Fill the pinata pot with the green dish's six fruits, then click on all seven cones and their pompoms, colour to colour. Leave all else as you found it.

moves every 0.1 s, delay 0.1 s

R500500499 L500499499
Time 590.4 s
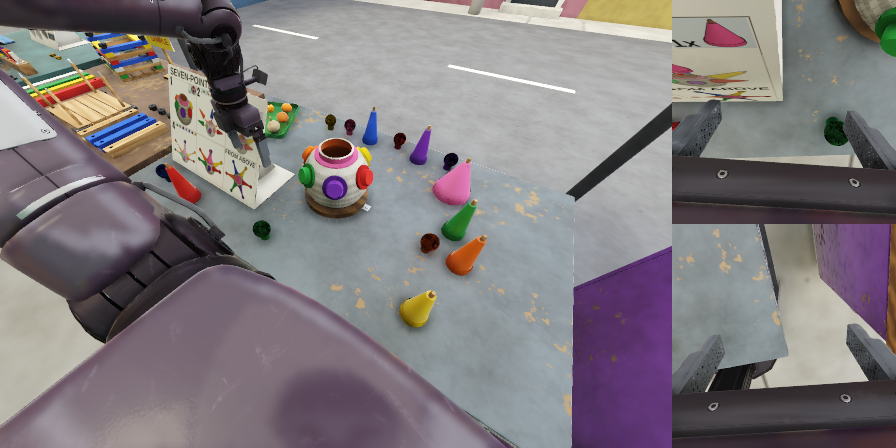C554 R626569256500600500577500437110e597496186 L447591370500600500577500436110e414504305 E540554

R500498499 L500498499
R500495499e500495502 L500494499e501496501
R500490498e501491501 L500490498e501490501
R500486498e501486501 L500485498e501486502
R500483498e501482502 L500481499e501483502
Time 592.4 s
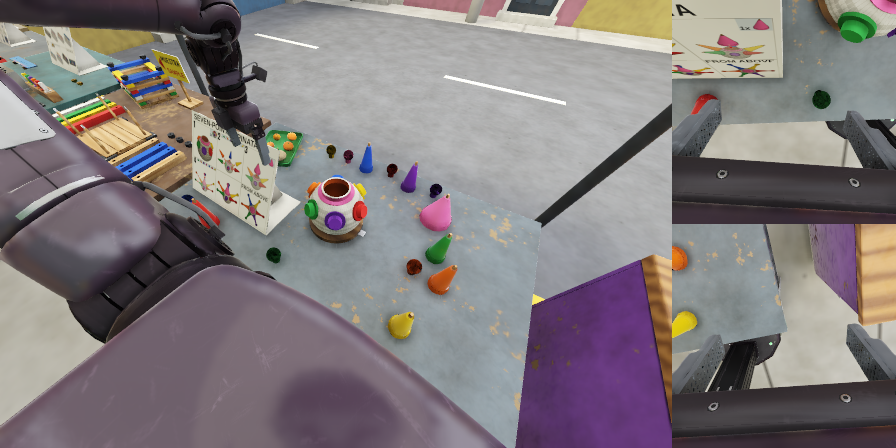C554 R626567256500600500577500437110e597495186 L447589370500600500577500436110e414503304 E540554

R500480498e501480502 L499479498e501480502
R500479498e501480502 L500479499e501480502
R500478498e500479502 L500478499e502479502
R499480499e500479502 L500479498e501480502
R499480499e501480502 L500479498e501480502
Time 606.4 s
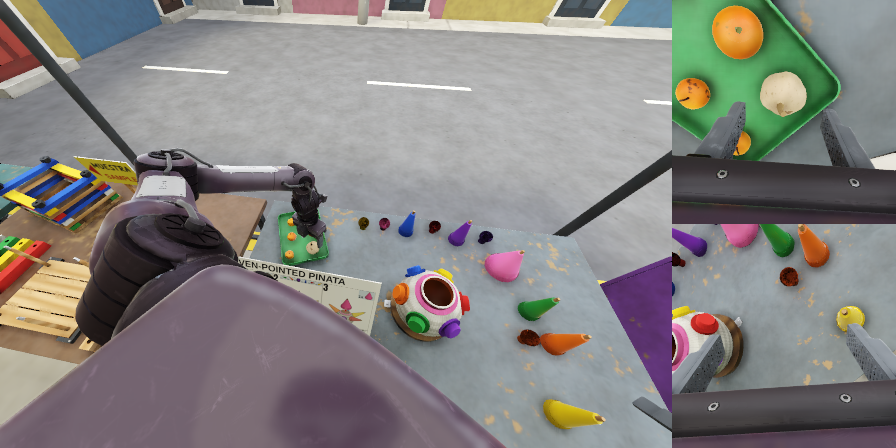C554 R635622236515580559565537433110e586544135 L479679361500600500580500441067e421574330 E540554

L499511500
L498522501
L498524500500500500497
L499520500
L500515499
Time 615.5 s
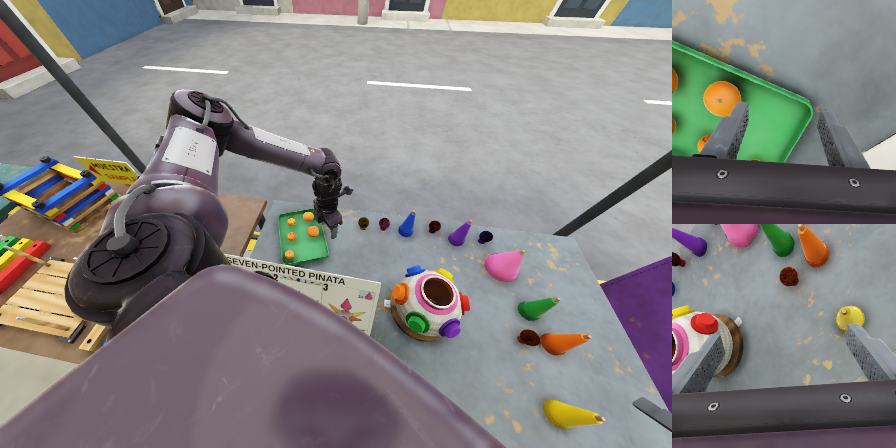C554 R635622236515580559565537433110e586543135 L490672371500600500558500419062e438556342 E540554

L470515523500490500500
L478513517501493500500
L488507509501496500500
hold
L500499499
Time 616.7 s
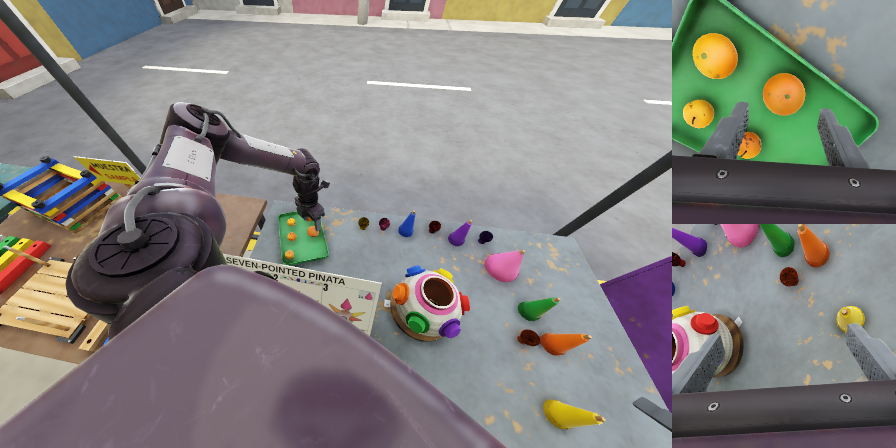C554 R635622236515580558565537433110e586544135 L478679380500600500569500428062e437559341 E540554

hold
hold
L498511499
L497522500
L498523500e515511503
L500519500
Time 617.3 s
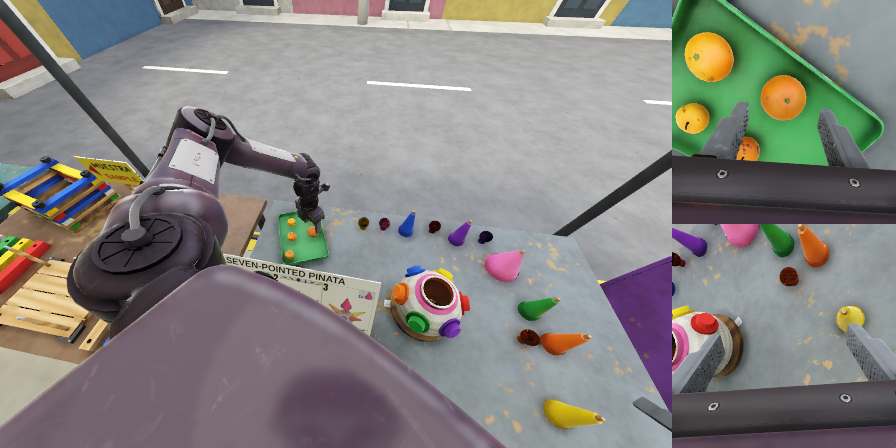C554 R635622236515580558565537433110e586544135 L477685380500600500569500428062e441563342 E540554

L499515499500500500500
L498513498
L500510499
L499507500500500500497
L500504499500500500497
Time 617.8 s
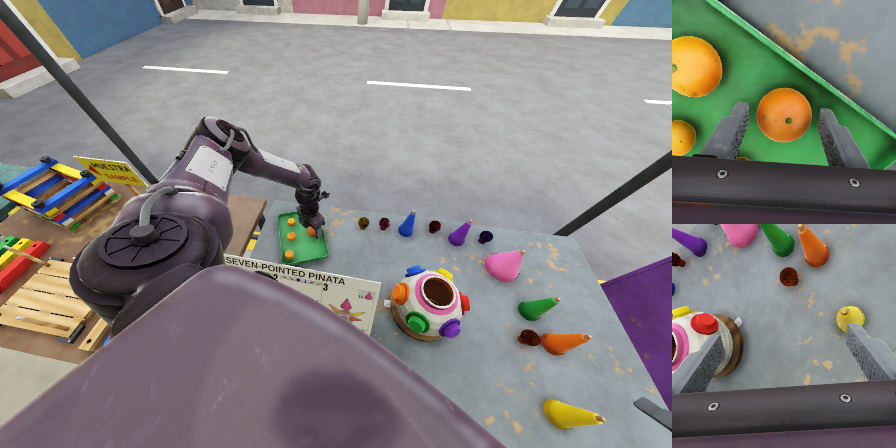C554 R635622236515580559565537433110e586543135 L477693380500600500569500428062e445567342 E540554

L500501499500500500497
L500499500500500500497
L499499500501500500497
L499499499501500500497
L499499499500500500497
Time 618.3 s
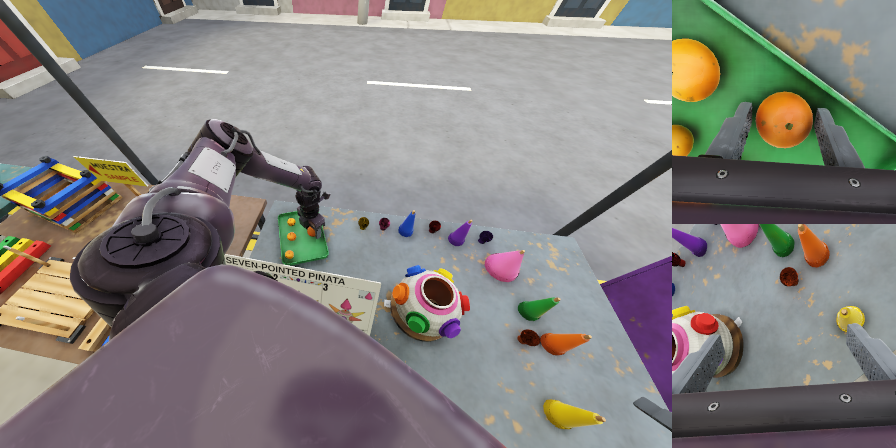C554 R635622236515580558565537433110e586543135 L477694380500600500569500428055e445567342 E540554

L499499500500500500497
L500499500500500500497
L500499499500500500497
L500499499500500500497
L499500499500500500497
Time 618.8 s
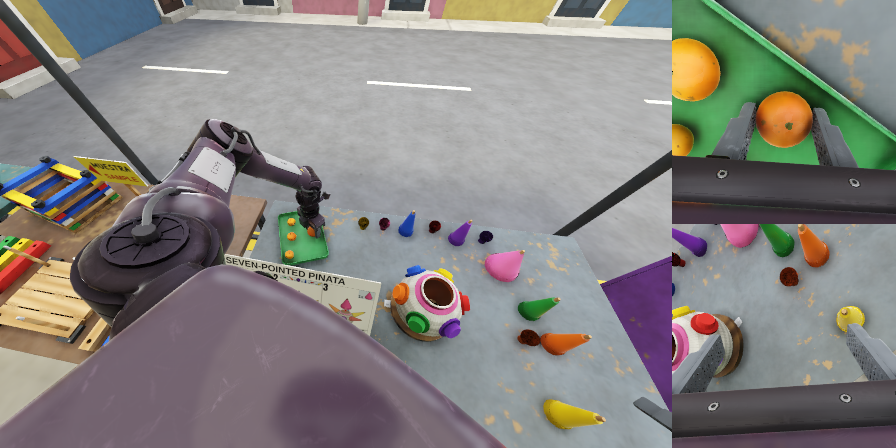C554 R635622236515580558565537433110e586543135 L477693380499600500569500428048e445567342 E540554

L499500499500500499497
hold
L499499499500500500497
L499499500500500500497
L500500500500500500497
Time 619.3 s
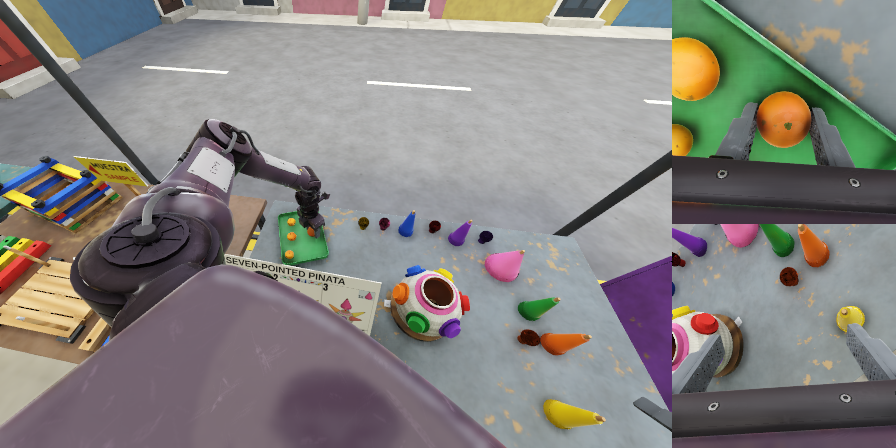C554 R635622236515580558565537433110e586544135 L477693380500600500569500428045e445567342 E540554

L500500499500500500497
L500499499500500500497
L499499499500500500497
L499499499500500500497
L500496499500500500497
L501477498500501500497
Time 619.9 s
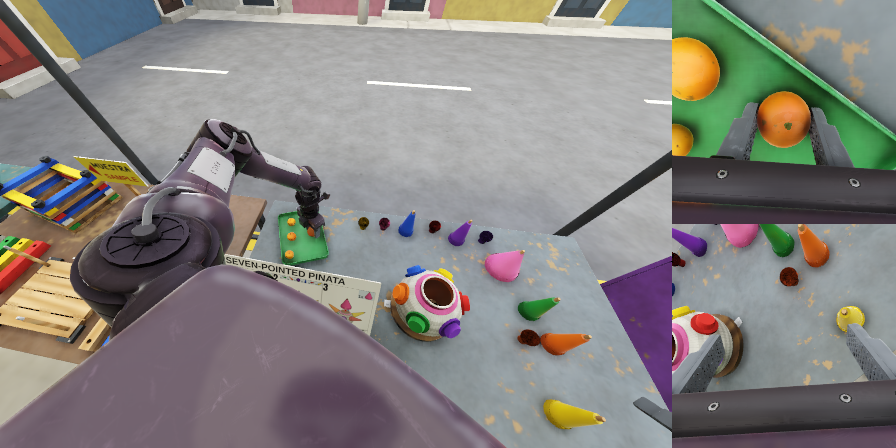C554 R635622236515580558565537433110e586543135 L477693380500600500569500428044e445567342 E540554

L505458495500503500497
L519457483500507500497
L534466471500512500497
L542472466500514500497
L544476464500514500497
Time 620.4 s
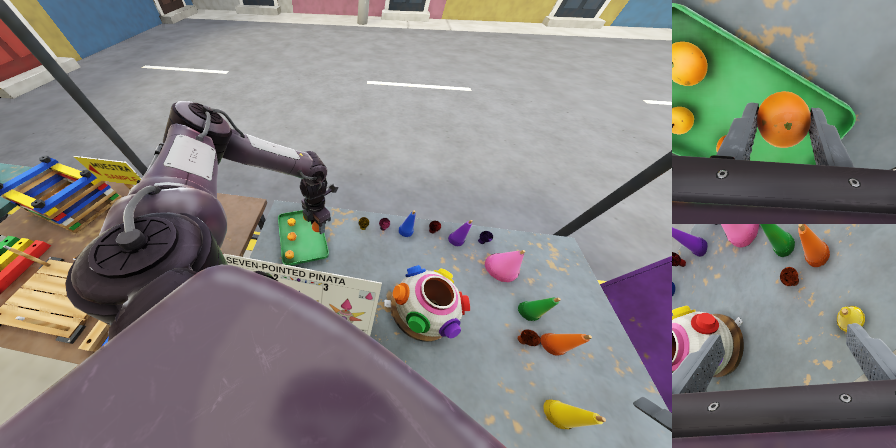C554 R635622236515580559565537433110e586544135 L489675372500600500559500419044e440557342 E540554

L545478463500514500497
L544479463500514500497
L544479464500514500497
L544480463500515500497e535493506
Re502500501 L544480463500514499497
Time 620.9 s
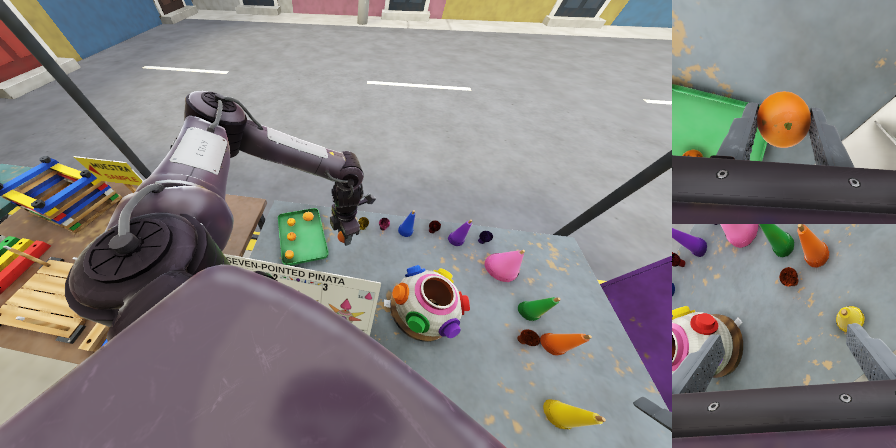C554 R635622236515580558565537433110e586544134 L514663352500600501535501406044e452554345 E540554

L544481463500514499497
L545481463500514498500
L544482463500514499500
L545482464500514499500
L545483463500514499500e549489490
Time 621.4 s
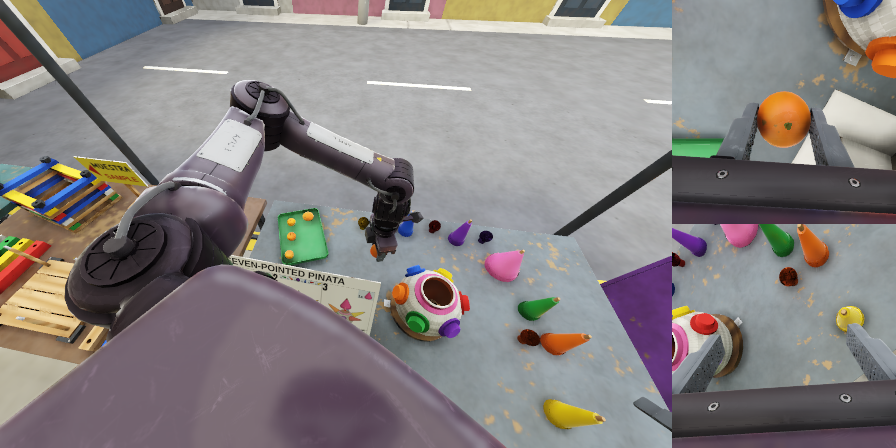C554 R635622236515580558565537433110e586543135 L539653332502600501508501400044e474552345 E540554

L544484463500514500497e551486486
L544484464500514500497
L542486465500513500497
L538489467500512501497
L531493473500510501497
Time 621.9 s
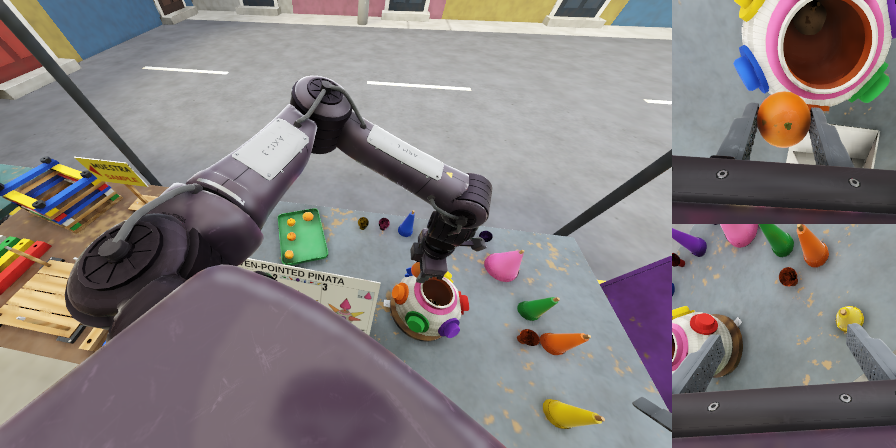C553 R634622237515580558565537433110e585543135 L563645312502600500482501402044e500548335 E540554

L523500480500508501497
L512513489500505501497
L502524497500502500497e511510492
L498529500500500499497
L498528500500499499497
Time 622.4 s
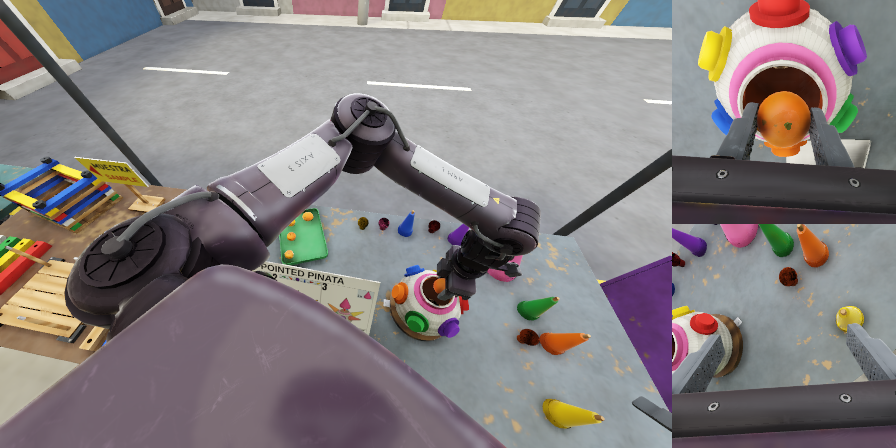C553 R634622237515580559565537433110e585543135 L572651305500600500471500404044e509552328 E540554

L499521500
L499514500500500500510
L498507500500500500507
hold
hold
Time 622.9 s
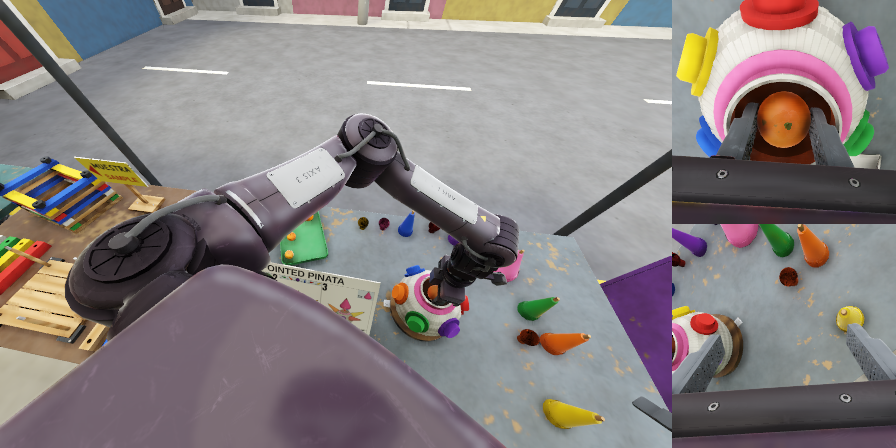C553 R634622237515580559565537433110e585543135 L572660305500600500472500404044e510557327 E540554

hold
L499499500
hold
hold
hold
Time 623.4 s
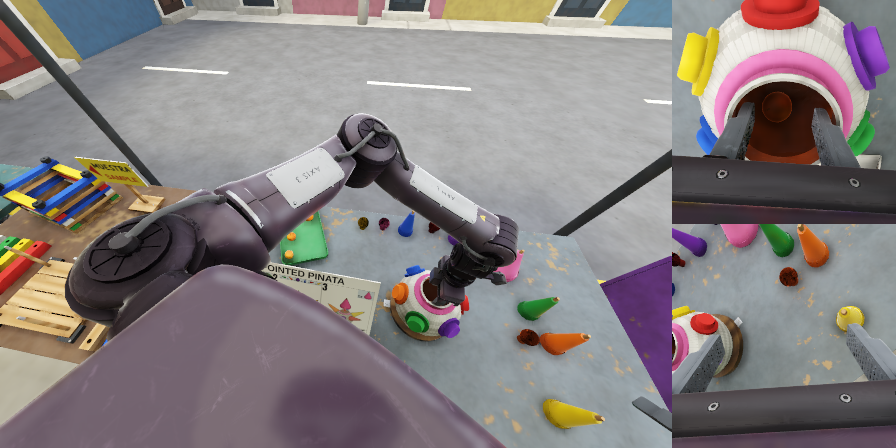C553 R634622237515580559565537433110e585543135 L572660305500600500472500404051e510557327 E540554

hold
hold
L498499500
L497499501
hold
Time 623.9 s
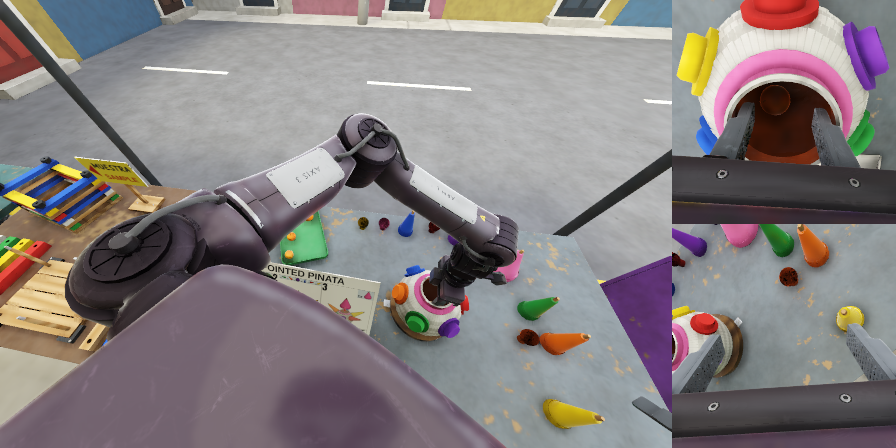C553 R634622237515580559565537433110e585543135 L572660305500600500472500404051e510557327 E540554

hold
hold
L497478500
L491460504500498499500
L474471515500492498500
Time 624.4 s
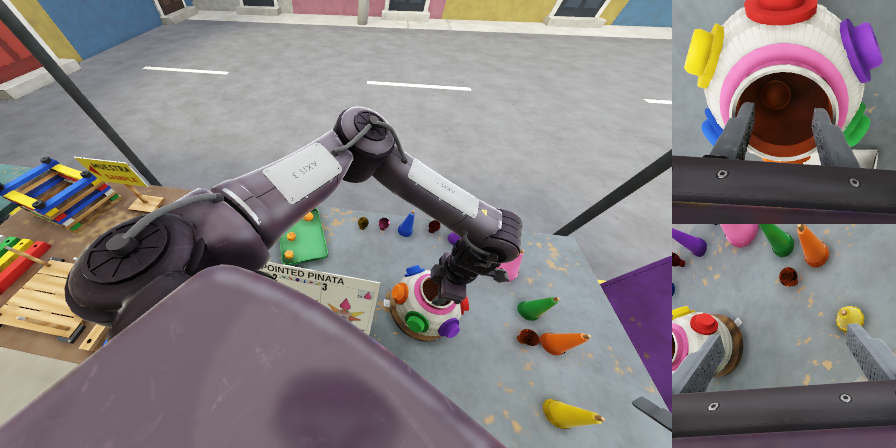C553 R634622237514580559565537434110e585543135 L570652306501600500473500404051e506552330 E540554

L455492526500487498500e457493529
L447503532500485498500e450497527
L448507532499485499500e450502522
L448510530499485500500e450504518
L449511529500485501500e453503513
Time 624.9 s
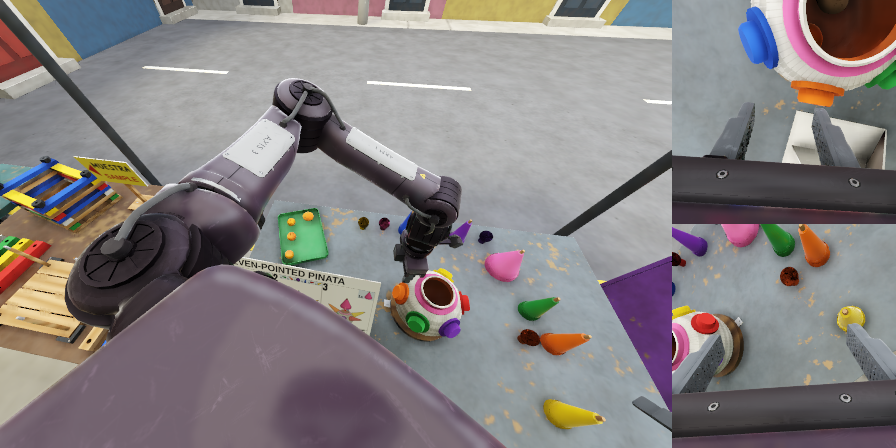C554 R634622236515580559565537433110e586543135 L545652322503600500501500400051e480551343 E540554

L448512529500485501500e451503509
L448511530500485501500
L448512530500486501500
L448513530500486501500
L448513530499485501500e456501495
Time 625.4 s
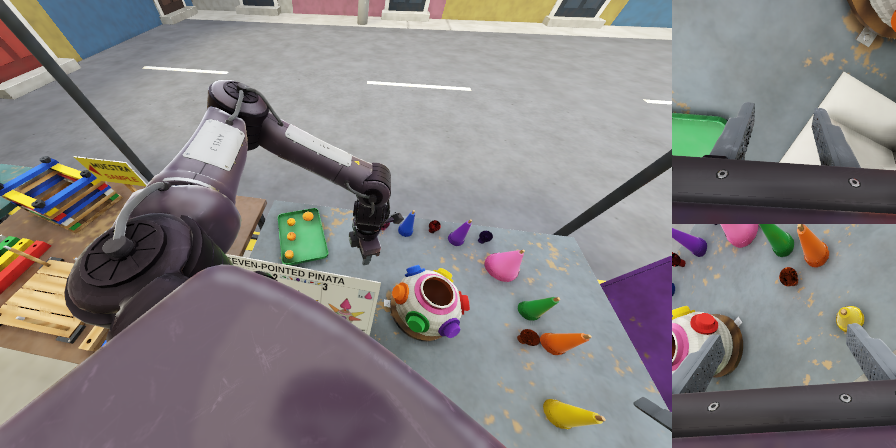C554 R635622236515580559565537434110e586543135 L517659338501600501529501404051e452553345 E540554

L449513530499485501500
L450513530500485501500
L449514529500485501500
L450514529500485500500
L450515530500485500500
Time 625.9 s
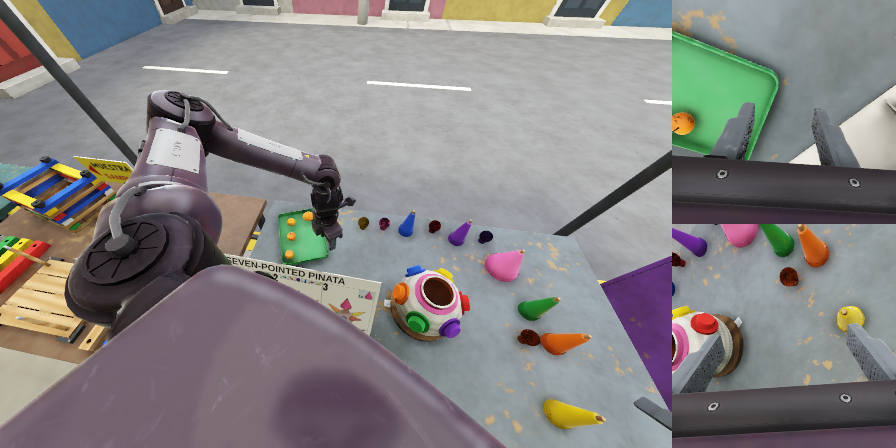C554 R635622236515580559565537433110e586543135 L489667355500600500555500417051e430554339 E540554

L450515530500485500500
L450515529501485500500
L453516527501486500500
L457516525500487500500
L466514520500489500500
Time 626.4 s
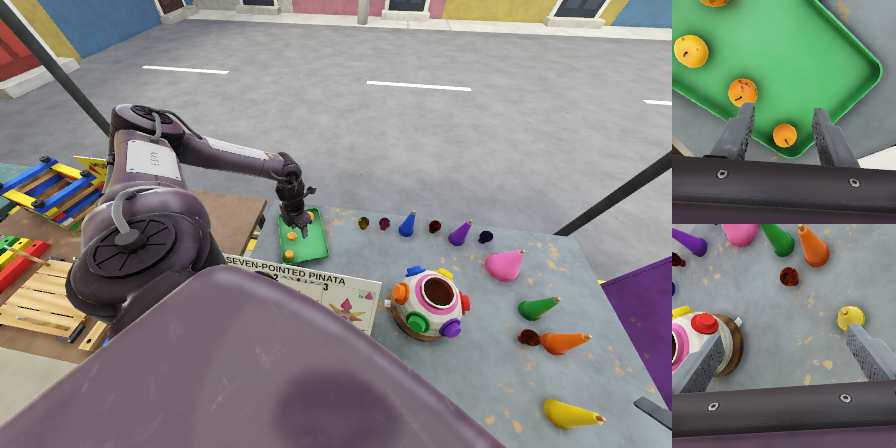C554 R635621237515580559565537433110e586543135 L463676371500600500576500435051e421557334 E540554

L475512515501492500500
L486507508501496500500
hold
hold
hold
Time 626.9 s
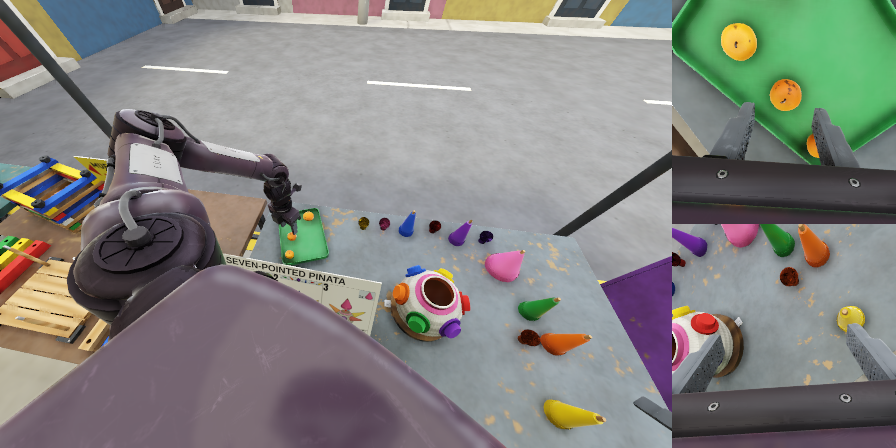C554 R635622236515580558565537433110e586543135 L456680375500600500580500440051e421558333 E540554

hold
hold
L501499499
hold
L501499498
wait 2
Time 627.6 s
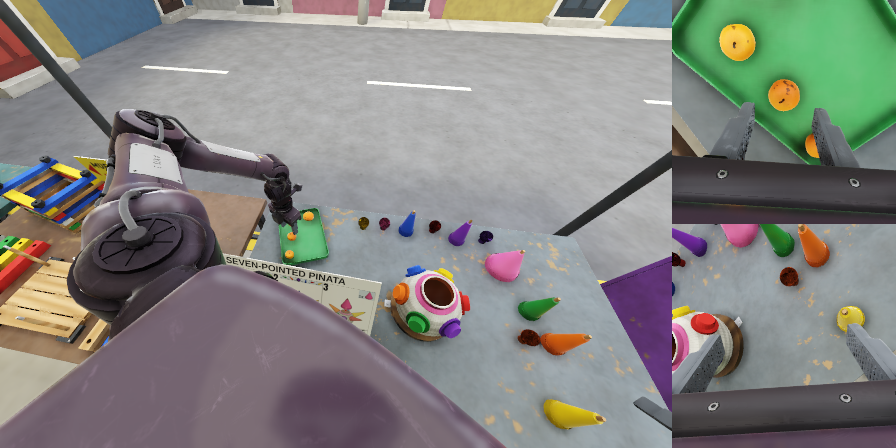C554 R635622236515580558565537433110e586543135 L457679374500600500580500440051e421558333 E540554

L499511499
L499523499
L499524500
L500520500500499500500
L500516499
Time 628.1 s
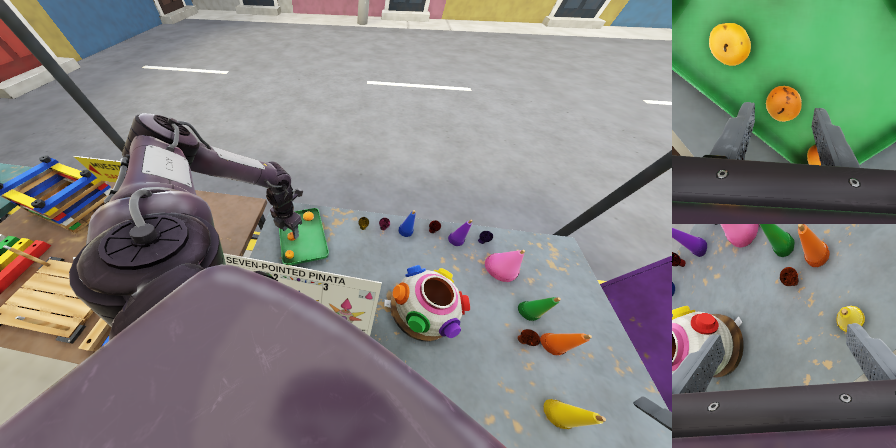C554 R635622237515580558565537433110e586543135 L456688375500600500581500441051e426563336 E540554

L499512499500500500500
L499509499e511504505
L499508499500500500497e509502503
L500504500500500500497e504504501
Le501502500
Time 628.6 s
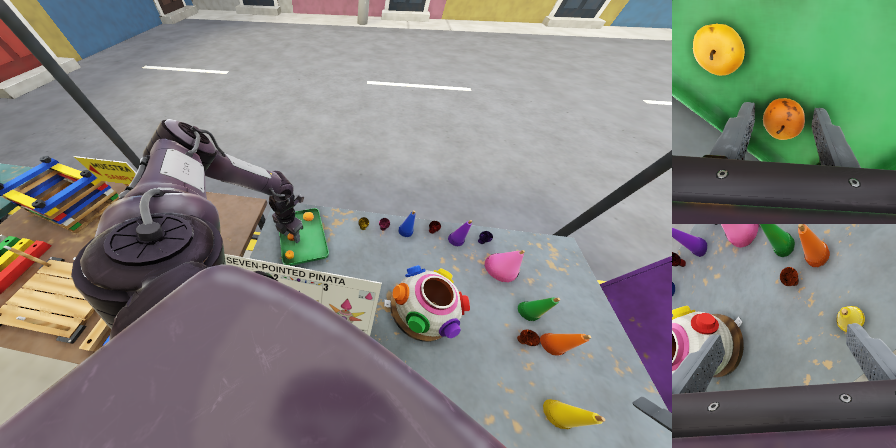C554 R635622236515580558565537433110e586544135 L456695374500600499581500441051e430566337 E540554

L500499499501500500497
L500499499501500500497
hold
L499499500500500500497
hold
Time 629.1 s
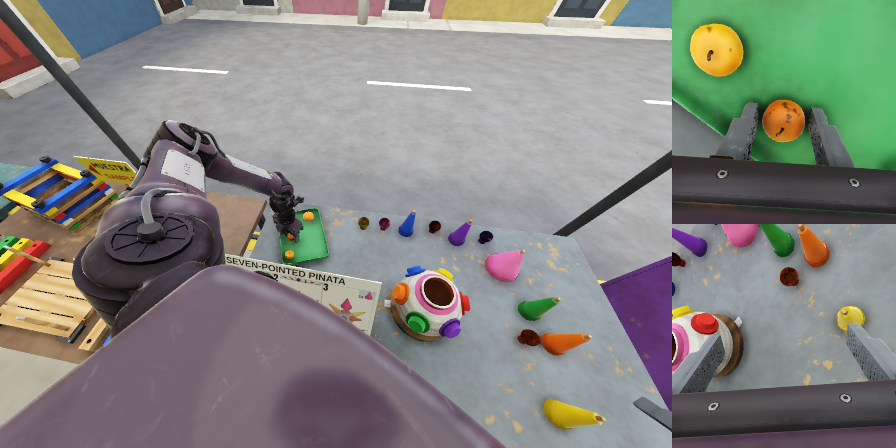C554 R635622236515580559565537433110e586543135 L456695374500600500581500441042e430565337 E540554

L500499499500500500497
hold
L500499499500500500497
hold
L500500500500500500497
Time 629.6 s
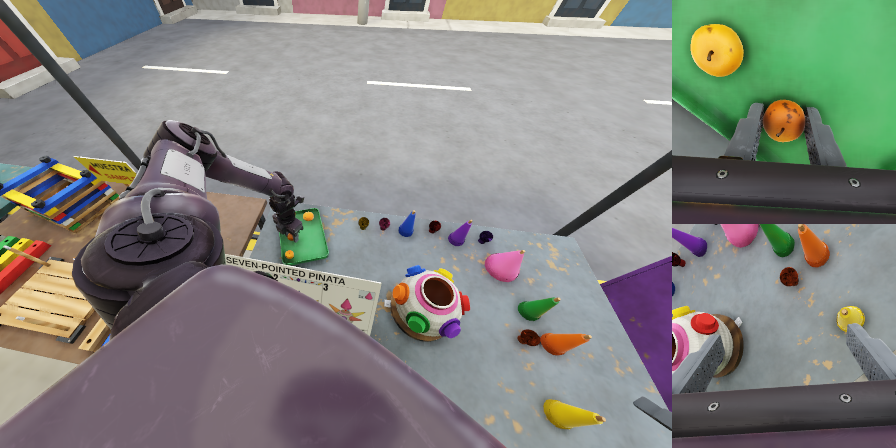C554 R635622236515580558565537433110e586543135 L456695374499600500581500441036e430565337 E540554

hold
L499500499500500500497
hold
L499500499500500500497
L499500499500500500497
L499500499500500500497
L499500499500500500497
L499500499500500500497
L500496499500500500497
L501477498500501500497
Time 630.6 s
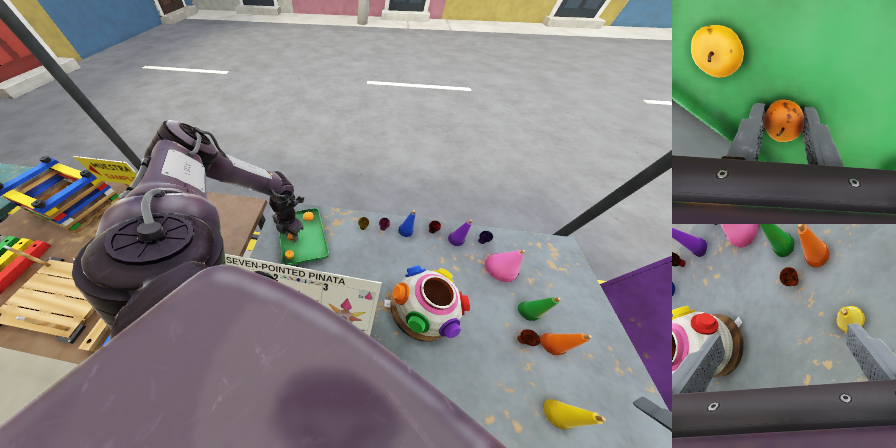C554 R635622236515580558565537433110e586543135 L456695374499600500581500441033e429565337 E540554

L506458496500503499497
L522458486500508499497
L539467475500513500497
L548474471500515501497e509492506
L550478470500515501497e515495509
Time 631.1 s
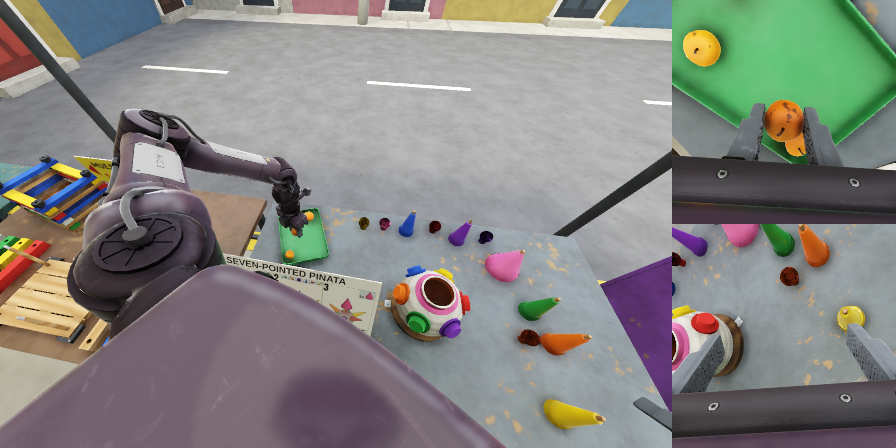C553 R635621237515580559565537433110e587543135 L469676367500600500571500430033e424557336 E540554

L550480470500515500497e520495511
L549480469499515500497
L548480469499515500497
L548482469500515500497
L549482469500515499500
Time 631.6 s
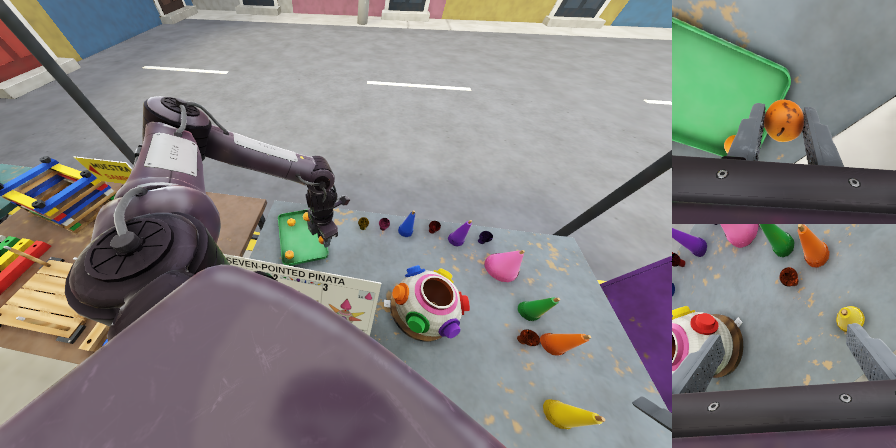C554 R635622236515580558565537433110e586543135 L496666351499600500548500412033e437556342 E540554

L550482469500515499500e542496511
L550483469500515499497e547495509
L550483469500515499500e548496506
L549484469500514499500e548497503
L549484470500514498500e550497499
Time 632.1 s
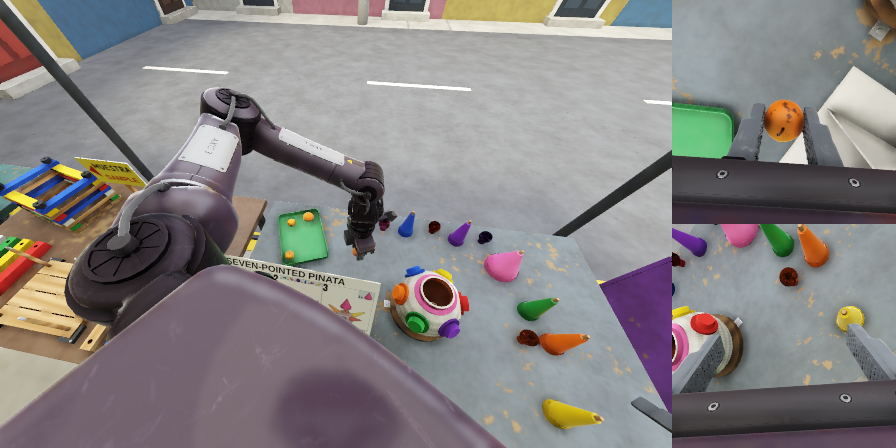C554 R635623236515580558565537433110e586544135 L524657334501600500521500402033e461554346 E540554

L549484469500515499500e553496495
L549484469500515499497e554495492
L549486469500515499500e552495487
L549486470500515499500
L547487471500514500500
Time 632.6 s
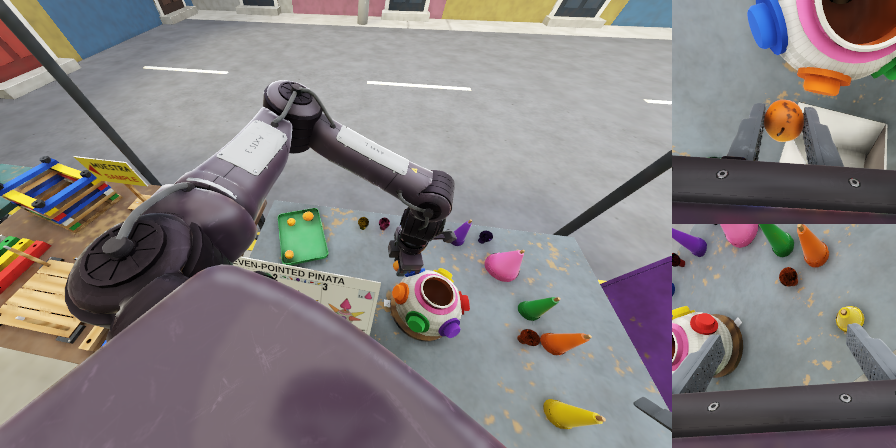C553 R634622236515580559565537433110e585543135 L552648317502600500492500400033e489551340 E540554

L543490472500513501500e548490475
L534494477500511501500e542486473
L525501483501508501497e532493477
L513514492500504500497
L502527498
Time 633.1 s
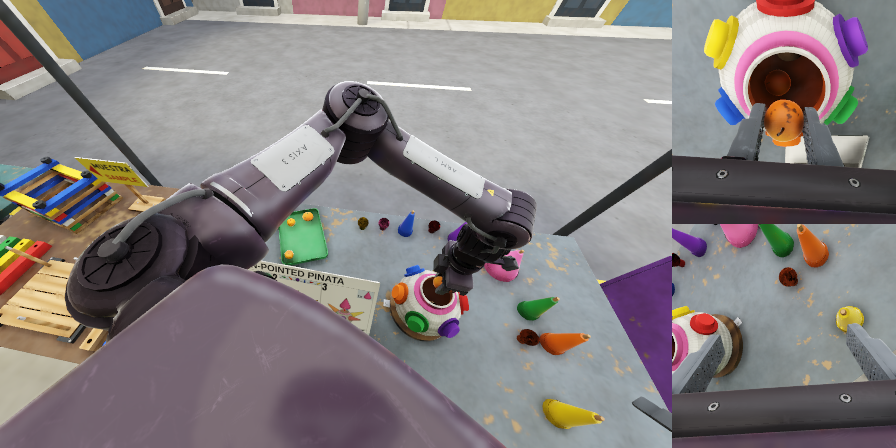C553 R634622237515580559565537433110e585543135 L571646306500600500473500404033e507547330 E540554

L498532501
L498532501
L499532500
L499531499
L498524499
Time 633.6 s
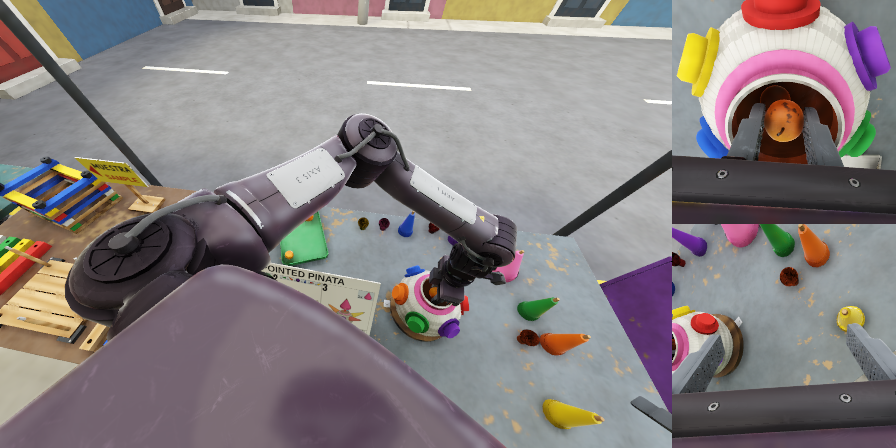C554 R634622237515580558565537433110e585543135 L573665305500600499472499404033e511560326 E540554

L498515500501501500510
L498506501501500500509
L498501500
hold
hold
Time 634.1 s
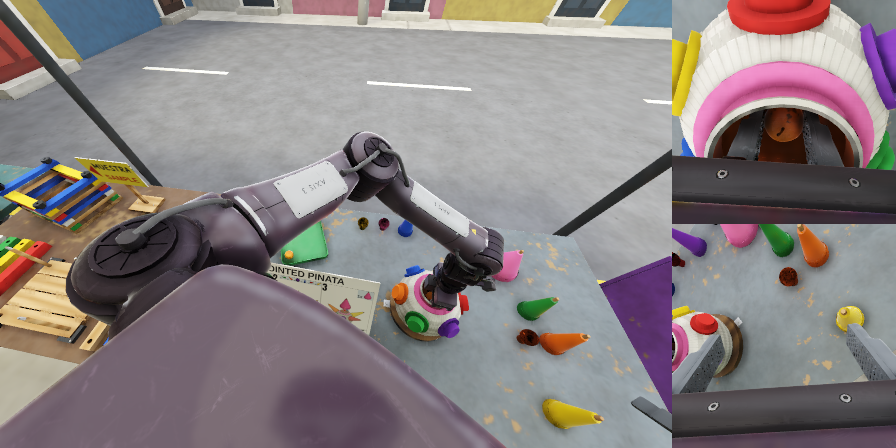C553 R634622237515580559565537433110e585543135 L572671305500600500472500404043e512563325 E540554

hold
hold
hold
hold
hold
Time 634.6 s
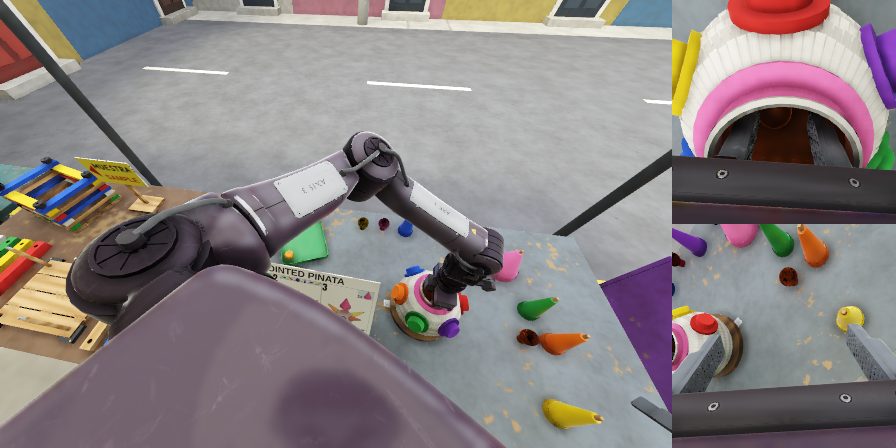C553 R634622237515580559565537433110e585543135 L572671305500600500472500404042e512563325 E540554

L497499500
hold
hold
hold
L499475500
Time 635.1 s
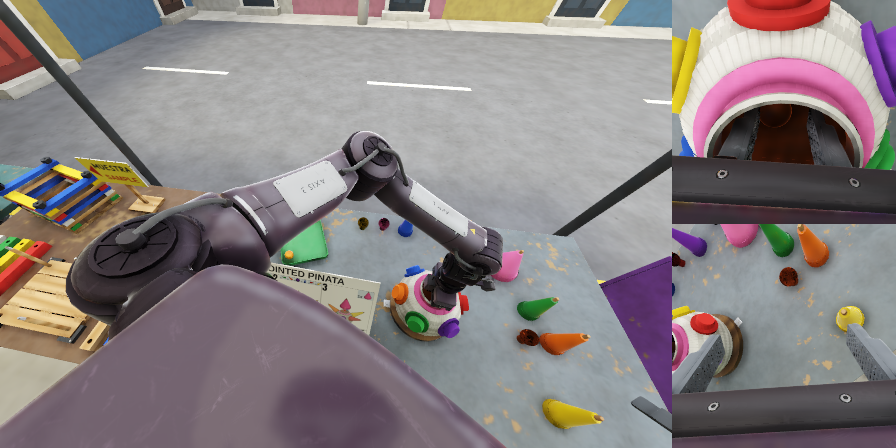C553 R634622237515580559565537433110e585543135 L572671305500600500472500404042e511563325 E540554

L497452501
L489449507500498499500
L478459514499494498508
L465478526499490498500
Re503501503 L453497535500487499500e455495526
